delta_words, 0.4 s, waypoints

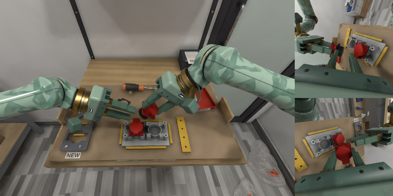R 16 339 246, -65 76 -2, -76 -65 -2, 44. L -58 350 233, 88 47 1, -47 88 0, 34. Base. Head 0 50. Camera 500, 0 77 64, 100 0 0

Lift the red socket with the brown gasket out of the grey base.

R left 5 up 20 away 24 tipleft 41 close 10 L left 2 up 27 away 33 tipright 23 open 26 B500500500
